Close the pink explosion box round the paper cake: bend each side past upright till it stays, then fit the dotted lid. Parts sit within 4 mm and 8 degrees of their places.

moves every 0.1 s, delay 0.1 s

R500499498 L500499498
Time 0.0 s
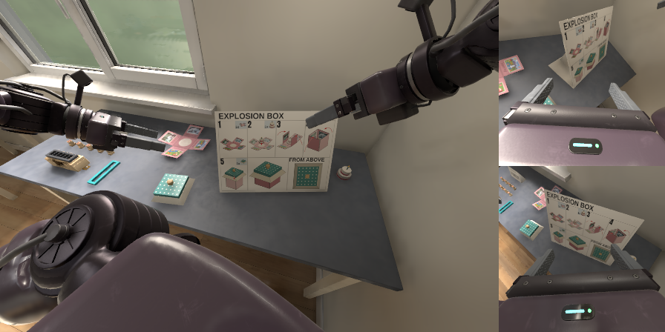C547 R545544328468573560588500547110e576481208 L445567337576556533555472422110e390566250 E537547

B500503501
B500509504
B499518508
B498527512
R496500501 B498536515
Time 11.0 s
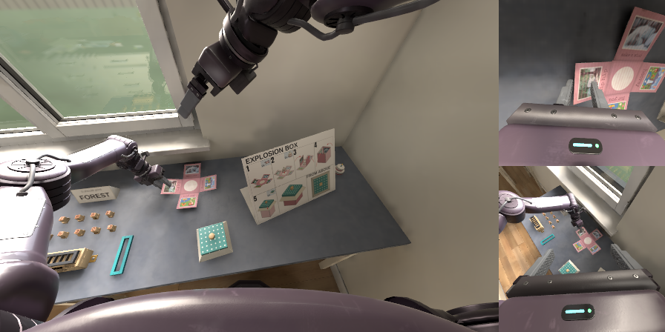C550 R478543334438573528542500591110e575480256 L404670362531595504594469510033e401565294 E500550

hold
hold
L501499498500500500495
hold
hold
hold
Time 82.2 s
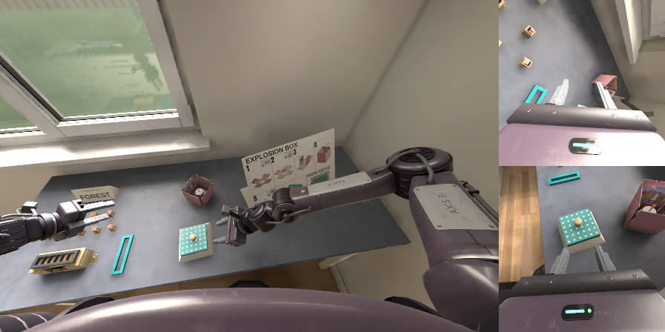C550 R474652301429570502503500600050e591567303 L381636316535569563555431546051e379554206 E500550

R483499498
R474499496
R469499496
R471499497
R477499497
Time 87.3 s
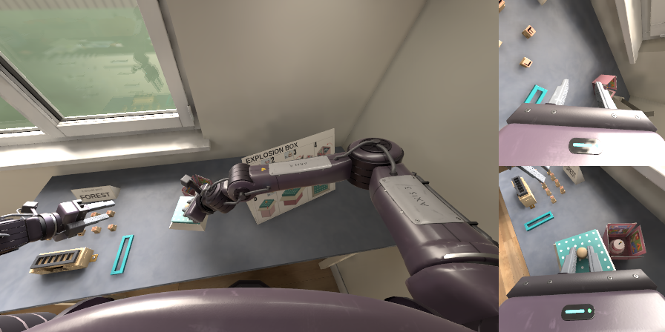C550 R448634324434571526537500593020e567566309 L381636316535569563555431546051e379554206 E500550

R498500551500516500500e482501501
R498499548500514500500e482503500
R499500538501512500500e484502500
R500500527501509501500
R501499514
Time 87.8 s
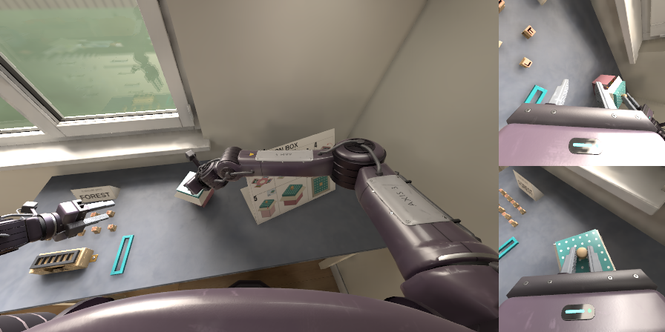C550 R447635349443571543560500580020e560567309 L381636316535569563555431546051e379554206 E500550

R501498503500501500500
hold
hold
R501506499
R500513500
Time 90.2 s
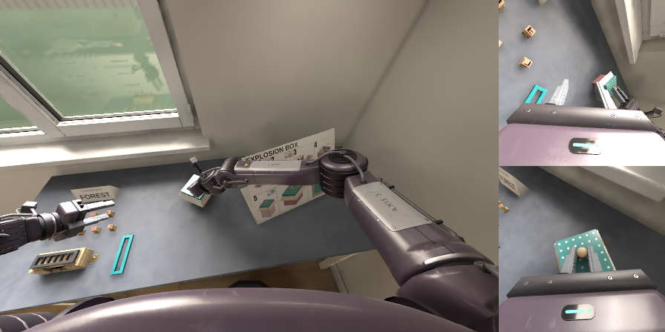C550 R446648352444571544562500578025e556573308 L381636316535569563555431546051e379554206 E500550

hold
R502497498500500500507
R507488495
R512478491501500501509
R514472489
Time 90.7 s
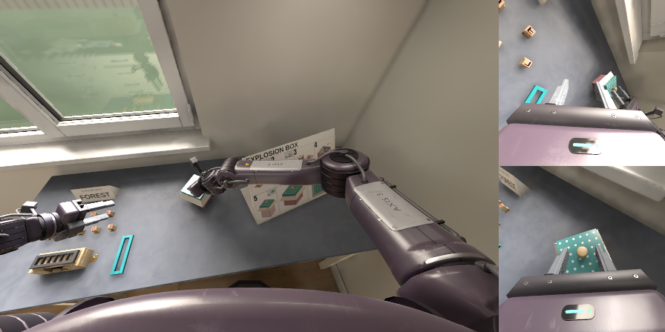C550 R447645350444570544562500578058e560571308 L381636316535569563555430546051e379554206 E500550

R514468489500500500512
R515465488
R515462488500500500507
R513466489
R511474491
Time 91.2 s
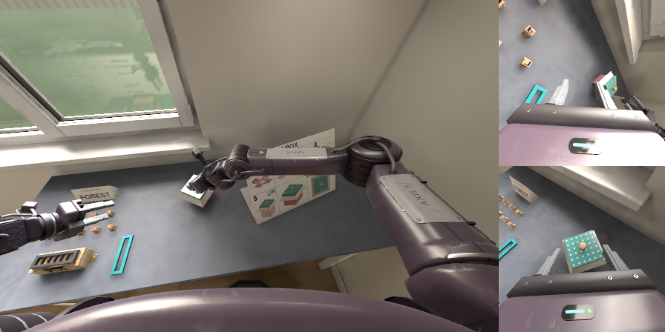C550 R455627344444570544562500578080e570563310 L381636316535569563555430546051e379554206 E500550

R506486495
hold
hold
R501499499
hold
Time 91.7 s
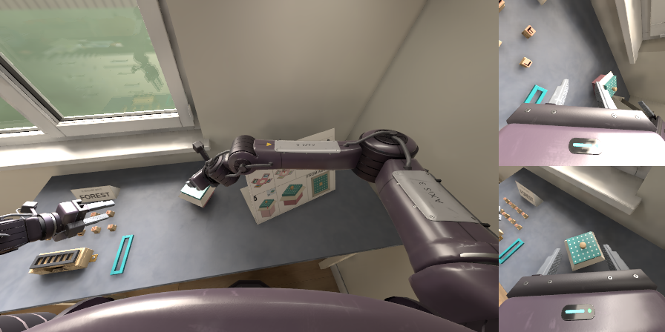C550 R457622343444570544562500578080e571561310 L381636316535569563555431546051e379554206 E500550

hold
hold
hold
hold
hold
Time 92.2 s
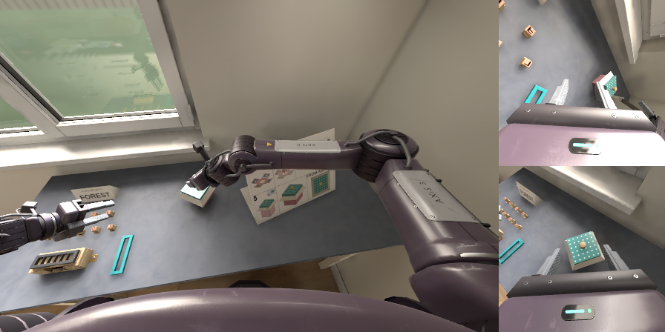C550 R457622343444570544562500578080e572561310 L381636316535569563555431546051e379554206 E500550

hold
hold
hold
hold
hold
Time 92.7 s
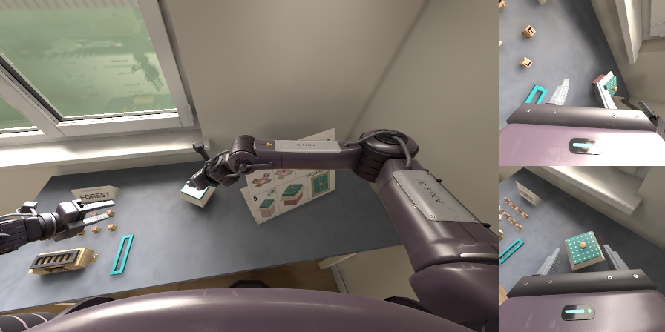C550 R457622343444570544562500578080e572561310 L381636316535569563555431546051e379554206 E500550

done
